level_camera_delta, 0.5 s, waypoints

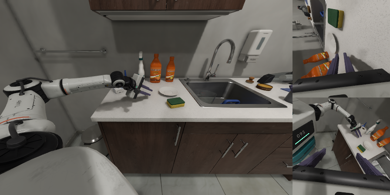R 243 91 97, -57 65 51, 51 -21 84, 128. L 21 307 581, 59 56 58, -40 83 -39, 20. Camera 359, 0 52 86, 100 0 0

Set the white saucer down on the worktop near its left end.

L575520524
